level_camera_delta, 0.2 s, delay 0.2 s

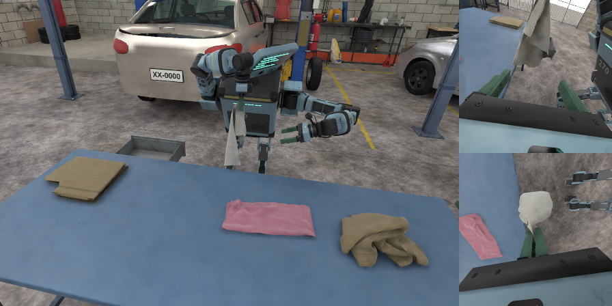R 63 473 1205, 1 100 0, 7 0 100, 3. L 269 602 1177, -92 34 19, 20 0 98, 98. Base. Camera 1588, 1 51 86, 100 -2 0

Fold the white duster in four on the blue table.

R500500500500500500502 L500500500500500500500
